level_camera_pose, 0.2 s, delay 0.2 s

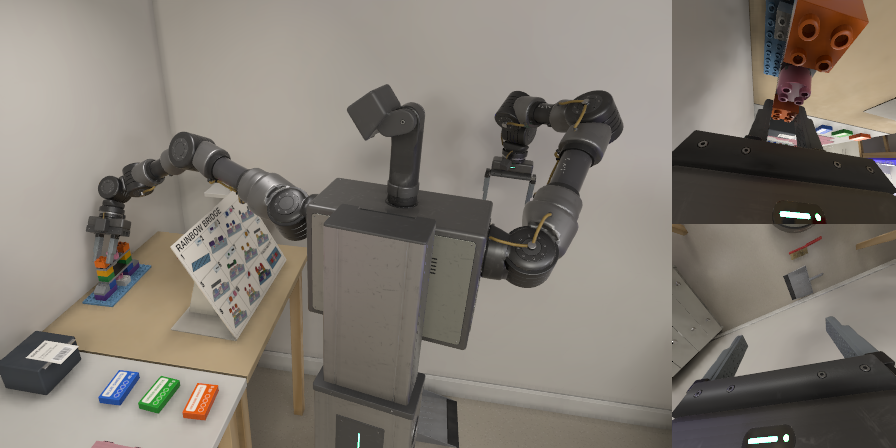R 518 556 1292, 0 100 0, -93 0 36, 110. L -670 715 1177, -9 81 -58, 99 0 -15, 31. Base. Camera 833, 1 45 89, 100 -1 0
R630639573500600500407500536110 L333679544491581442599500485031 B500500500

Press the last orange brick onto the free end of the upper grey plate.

L333681544491581443599500485000
